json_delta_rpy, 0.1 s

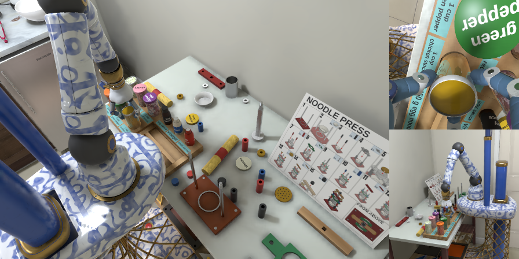R 251 273 106, 1 0 -100, 99 -17 1, 46, tips 0 -32 146, 27 14 146, -26 15 145. Base. Camera 41 -524 878, 34 54 -77, 77 -63 -10

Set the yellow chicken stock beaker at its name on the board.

{"arm": {"position": {"x": 0.3, "y": -0.2, "z": -0.3}, "grip": 0.22}}
